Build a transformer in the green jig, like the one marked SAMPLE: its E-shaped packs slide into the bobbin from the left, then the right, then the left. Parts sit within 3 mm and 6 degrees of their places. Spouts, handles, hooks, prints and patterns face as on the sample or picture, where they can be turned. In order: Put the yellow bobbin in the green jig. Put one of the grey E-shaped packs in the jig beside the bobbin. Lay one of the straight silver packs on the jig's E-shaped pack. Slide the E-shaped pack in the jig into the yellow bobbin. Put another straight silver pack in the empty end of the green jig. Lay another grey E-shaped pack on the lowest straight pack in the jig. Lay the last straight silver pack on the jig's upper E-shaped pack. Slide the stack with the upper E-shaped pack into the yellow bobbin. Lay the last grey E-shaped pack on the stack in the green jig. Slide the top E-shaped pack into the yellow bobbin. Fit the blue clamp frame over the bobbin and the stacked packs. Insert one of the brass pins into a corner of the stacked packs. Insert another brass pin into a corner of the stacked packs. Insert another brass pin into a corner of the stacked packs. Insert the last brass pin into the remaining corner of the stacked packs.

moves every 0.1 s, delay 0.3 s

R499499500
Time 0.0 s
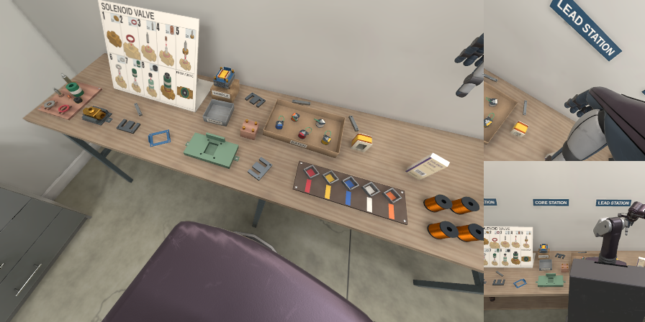C560 R592547319500600500553500585081t513490603i518589604m503590605r489590602l476588586e599505234

hold
Ri501500500r500491501l500498501
Rm501500500r500464495l502480506
Ri502500500m502500500r502446473l505455497
Rr502456456l506448473
Rl504467460
Rl502489468
Rl500500488
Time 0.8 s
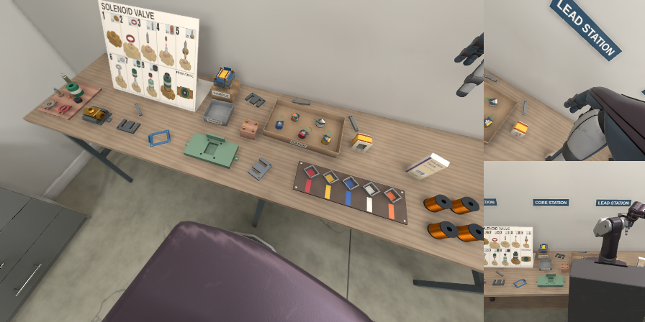C560 R592547319500600500553500585081t513490603i519589604m504590605r489554597l478566591e599505234

Rr500500498l501500498
R498500500500500501500r500500498l500500498
R494502502501502504500
R488504505503504510500r500500498
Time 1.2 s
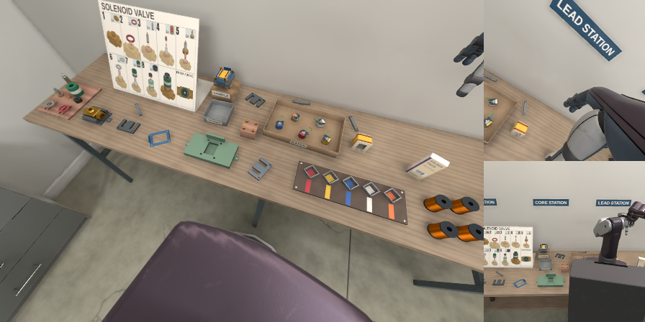C560 R592547319500600500553500585081t513489603i520589604m505590605r491533560l482532553e599505234

R481506508504507518500e501503503
R475506511505510525500e502504504
R469505514506514533500r500501499e503506505
R465503517505518540500e504509506
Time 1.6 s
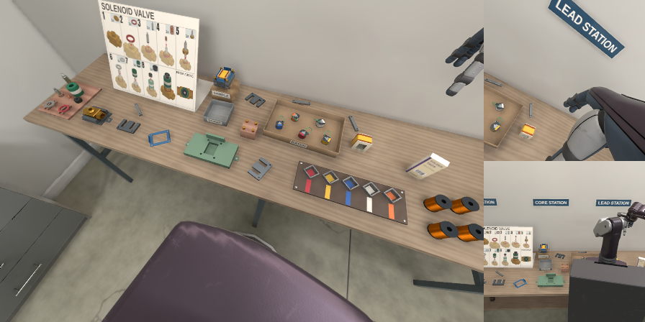C560 R589548320490599503556503583081t513489603i520589604m505590605r491533557l482532551e599506234

R463498520504522547500e504511507
R463492523502527554500e505513508
R468485526499531560500e506514508
R476480530496535566500e506515509
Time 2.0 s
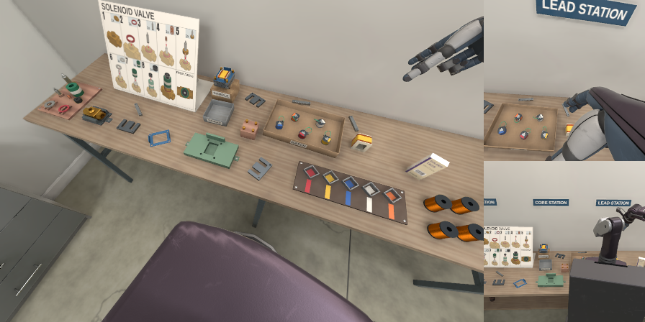C560 R574550327446582517565529570081t513489603i520589604m505590605r491534556l482532550e600508237

R488477533492538570500e505516510
R502477535487540575500e505519510
R516482535483542580500
R530491534480542582500
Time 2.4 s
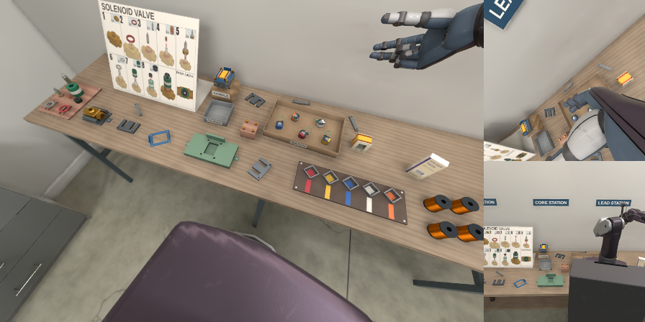C560 R563543338415527545548575546081t513489603i520589604m505590605r491534556l482532550e602514240

R541503530478541583500
R548516525478541584500
R551530519478541584500
R550543511479541583500
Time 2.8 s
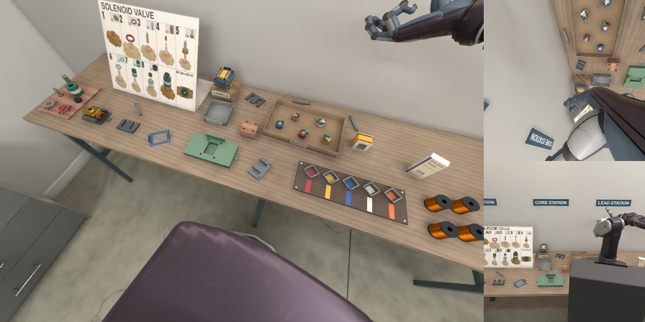C560 R573533355476467591453586519081t513489603i520589604m505590605r491534556l482532550e604521245

R544553503480540580500
R536559496482540575500e503521505
R528563490483540569500e502519504
R518565485482540560500
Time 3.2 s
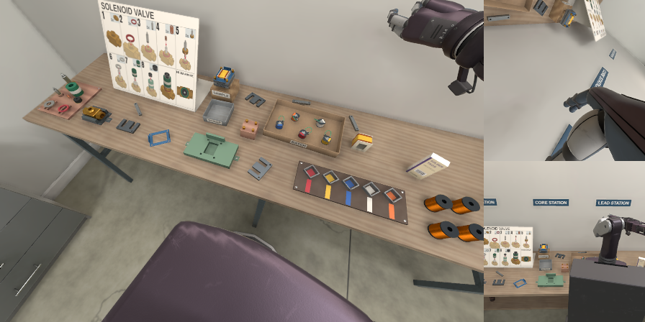C560 R596549362549517586413503549081t513489603i520589604m505590605r491534556l482532550e605529248

R510567480481537549500
R501564477480532539500
R496558476481528531500
R492548477482523524500
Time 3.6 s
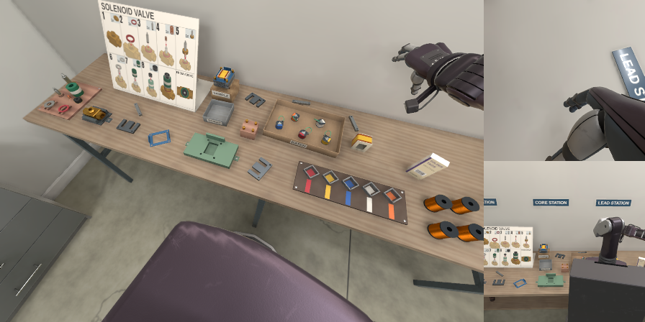C560 R607578356539581544476463590081t513489603i520589604m505590605r491534556l482532550e606538251

R491537479485518519500
R491526483488514513500
R493517489492509508500
R496508495496504504500
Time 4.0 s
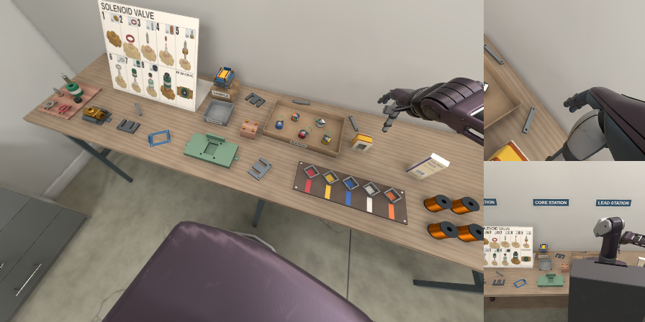C560 R605602345510599510524488596081t513489603i520589604m505590605r491534556l482532550e605545253

hold
hold
hold
hold
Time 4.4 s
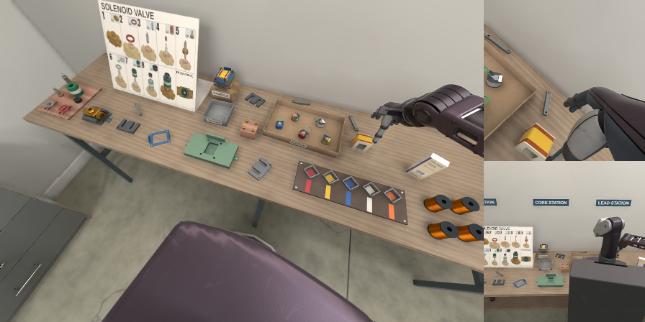C560 R602608341500600500535500594081t513489603i520589604m505590605r491534556l482532550e605548254

hold
R498498500
hold
hold
R498499499
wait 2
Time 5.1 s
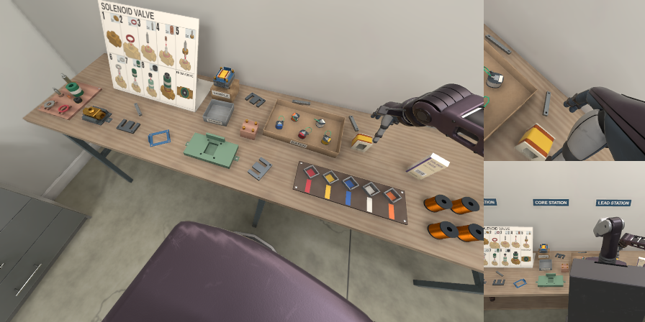C560 R602608341500600500535500594081t513489603i520589604m505590605r491534556l482532550e605548254

R499505500t500512501i500486501m500488500
R499512500i500485501
R499515500t500513501i500487500m500488500e499504503
R499514499t500511500i500497500m500489500
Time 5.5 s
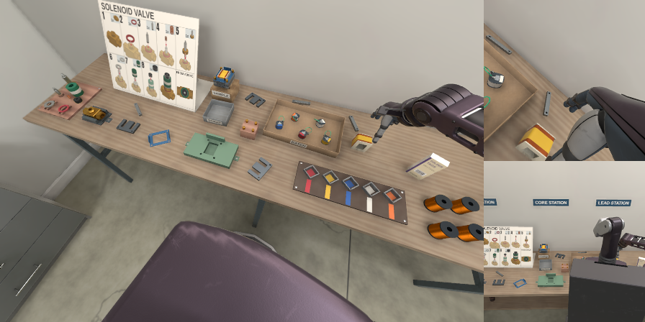C560 R602608341500600500535500594081t513489603i520589604m505590605r491534556l482532550e605548254

R499507500t500511500i500496500m500494499r500500499l500501499
R499503499t500504500i500496500m500496500
Rt500510499i500494499m500495499
Rt502524496i499487499m500487498r500500498l501500498
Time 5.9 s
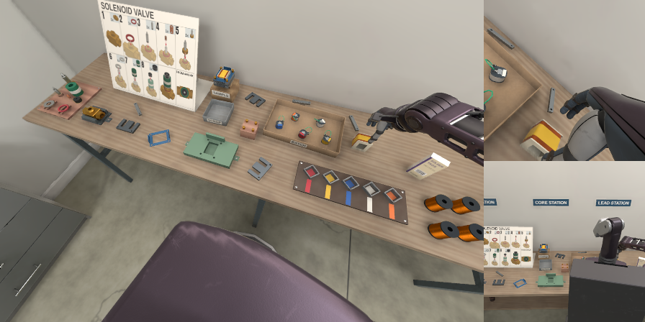C560 R602613341500600500535500594055t513506605i520574605m505573605r491534556l482532550e604549255

Rt500498500i501500500m500499500r500500501l501500501
R500501500i500503501r500500501
R500505500l500500501
R499511500
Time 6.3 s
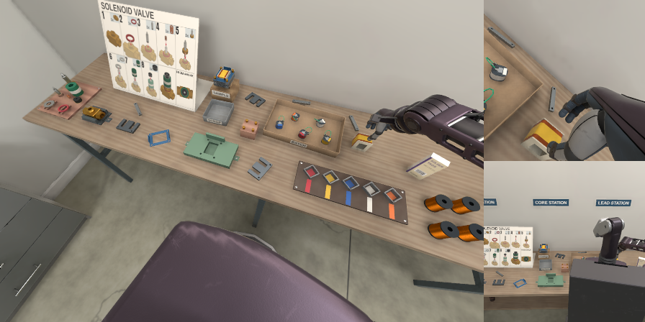C560 R602614341500600500535500594036t513518604i520566605m505567604r491534555l482533549e604550255

R499515500t500498500
R499515499
R499511499
R499507500
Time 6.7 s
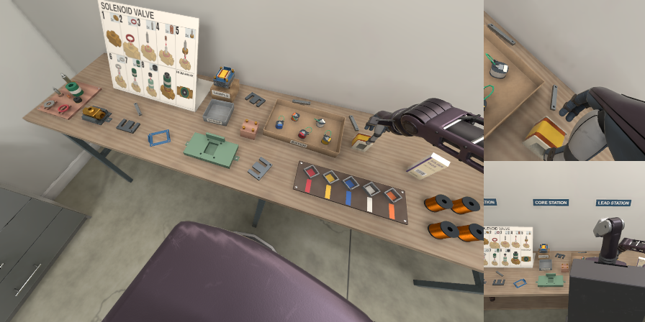C560 R602617341500600500535500594047t513509605i520569606m505569605r491534556l482533550e604551255

hold
hold
hold
Rt500505500i500496500m500495501
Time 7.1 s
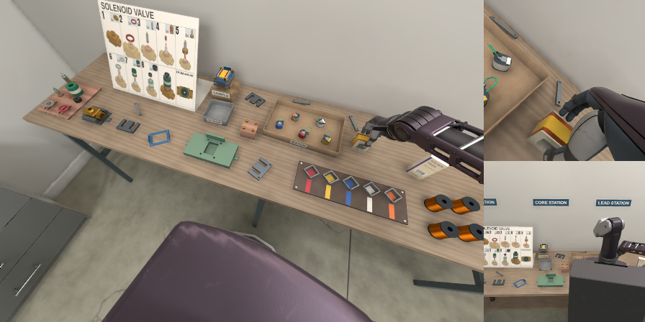C560 R602622341500600500535500594048t513509605i520569606m505569605r491534556l482533550e604554256

hold
Rt500505500i500495500m500495500
Rt500505500i500495500m500494500
Rt500504500i500494500m500494500
Rt500504500i500494500m500494500
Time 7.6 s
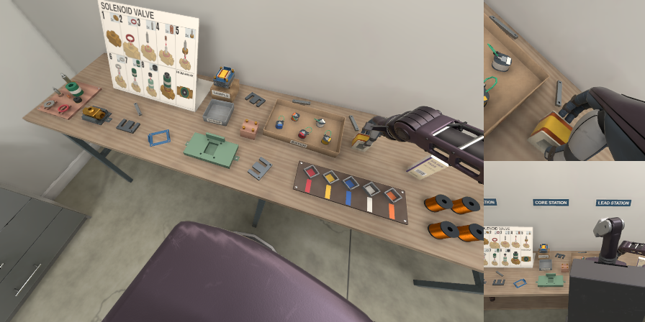C560 R602621341500600500535500594042t513512605i520567606m505566606r491534556l482533550e604554256

Rt500501500i500493500m500499500
Rt500504499i500497499m500498499
Rt501511498i500496498m500495498r500500498l500500499
Rt501517496i499494498m500492497l500500498
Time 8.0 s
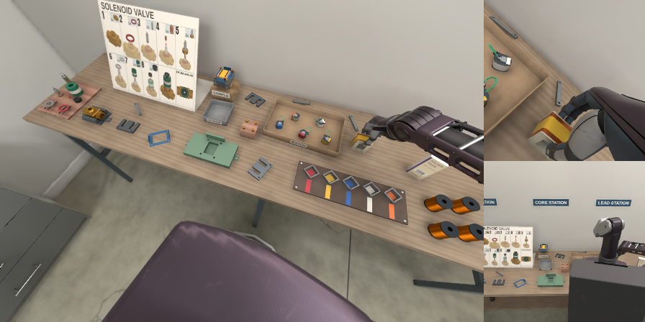C560 R602621341500600500535500594032t513515605i520560606m505560606r491534556l482533550e604554256

Rt501517496i499492498r500500497l501500498
Rm500492497l501500498
Ri499491498r500500498l501500498
Rr500500498
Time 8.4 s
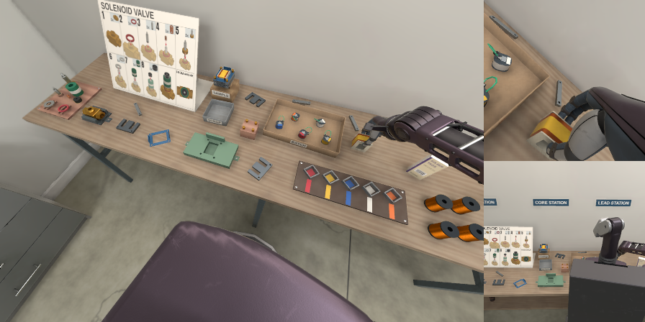C560 R602622341500600500535500594030t513517604i520560605m505560605r492534554l482533549e603554256

Rr500500498l500500498
hold
R498496499m499492498r500500498l500500498
R497492499
R490484499500497500500
R478476499500493500500r500501498l500501499
R463473499500487499500
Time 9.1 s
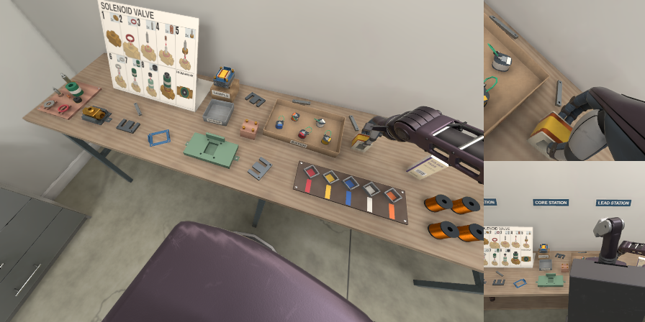C560 R602621341500600500535500594030t513517604i520559605m506559605r492533550l482533545e604554256

R448476499500482499500
R437484498499478500500
R432492497499476501500e491491514
R430497497500475501500e489493517
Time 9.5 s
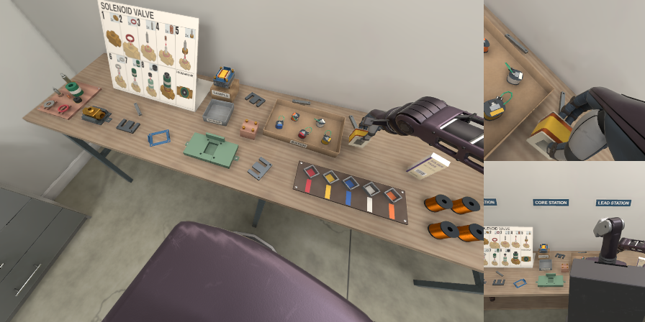C560 R596615341500600500529500596030t513517604i520559605m505559605r492534549l482534544e604550255

R430498497500476500500e485495521
R430499497500476500500
R431499497500476500500
R430498498500475501500
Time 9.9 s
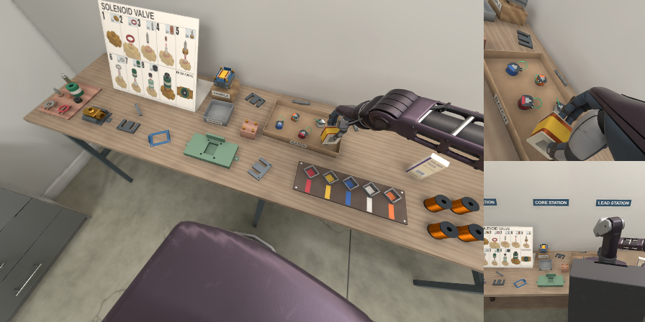C560 R567610340500600500493500600030t513517604i520559605m505559605r492534548l482534544e601547260

R430498498500475501500e471498529
R429498497500475500500
R430498497500476500500
R430498497500476500500
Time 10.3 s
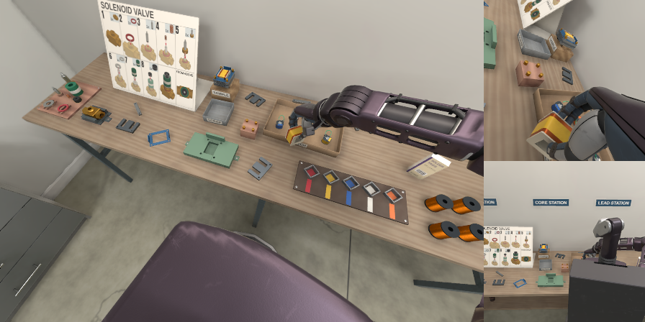C560 R539609339501600500459500591030t513517604i520559605m505559605r492534548l482534544e593546271

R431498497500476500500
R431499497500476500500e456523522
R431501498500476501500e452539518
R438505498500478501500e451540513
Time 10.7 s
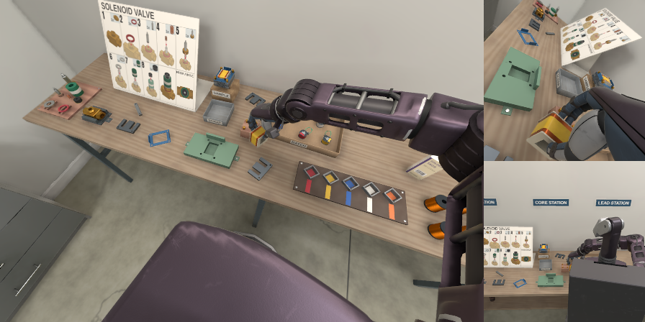C560 R514609338500600500433501574030t513517604i520559605m505559605r492534548l482534544e578547283

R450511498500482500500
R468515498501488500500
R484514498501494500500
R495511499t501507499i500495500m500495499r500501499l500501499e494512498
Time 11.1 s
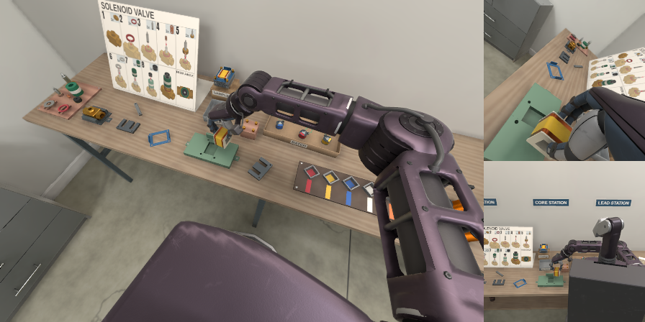C560 R483610337500600499410501544030t513517604i520559605m505559605r492534548l482534544e558560291

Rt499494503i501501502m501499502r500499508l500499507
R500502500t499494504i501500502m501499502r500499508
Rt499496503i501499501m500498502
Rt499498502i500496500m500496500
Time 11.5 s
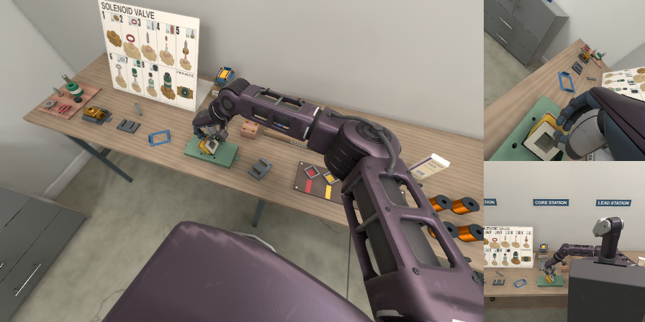C560 R474615337501600499406501534006t514532601i519550604m505551603r492535548l482535543e549566292

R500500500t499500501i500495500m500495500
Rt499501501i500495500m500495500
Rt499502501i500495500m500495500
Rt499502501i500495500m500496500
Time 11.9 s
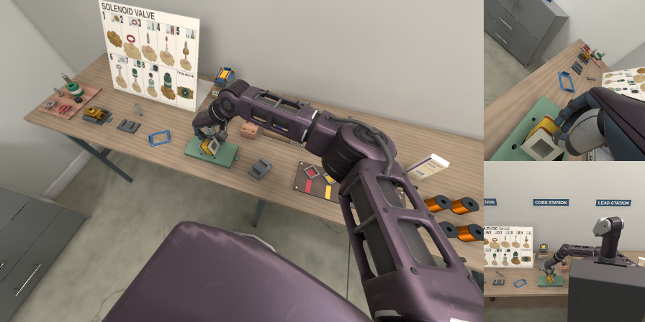C560 R474615337500600500406500534005t513531603i520549605m505549605r492533556l482533550e549567292

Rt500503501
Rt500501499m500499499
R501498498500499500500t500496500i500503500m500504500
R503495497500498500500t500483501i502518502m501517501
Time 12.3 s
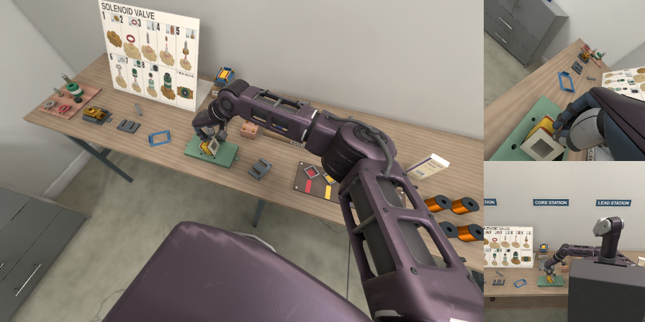C560 R474615337501600500406501534000t513534604i520544606m505543605r492534556l482533550e549566292

R511491488498493501500t500473501i501528501m500526501
R522489477496486501500t500474499i500529499m500526499
R534490464494478501500t500483499m499518499
R543493454493473501500i499509498
